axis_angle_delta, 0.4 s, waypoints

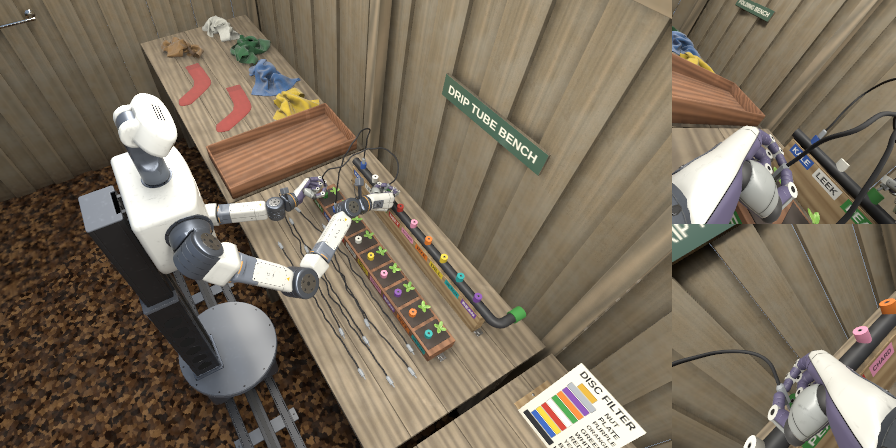R 775 -52 999, 66 68 -32, 71 -71 -4, 0, tips 25 37 106, 19 56 107, 7 45 63, -10 43 56, -22 42 51. L 599 104 928, 87 -46 -16, -48 -87 -13, 0, tips 21 -37 106, 19 -58 109, 7 -45 62, -10 -44 56, -22 -42 51. Base. Camera 95 -919 2204, 28 53 -80, 88 -48 -1

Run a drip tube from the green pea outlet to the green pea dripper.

right position: -0.9 0.2 1.4; rotation: -0.44 0.60 0.67 0.1; gripper: 0.0; thumb: -0.8 1.1 -0.7; index: 0.3 -1.3 -0.8; middle: 0.0 0.1 -0.2; ring: 0.0 0.1 -0.2; little: 0.0 0.1 -0.1
left position: 0.0 0.0 -1.3; rotation: -0.21 0.98 0.05 0.9; thumb: 0.1 -2.6 -2.0; index: 0.6 2.9 -2.3; middle: 0.0 0.0 0.0; ring: 0.0 0.0 0.0; little: 0.0 0.0 0.0
base: 0.0 0.0 0.0
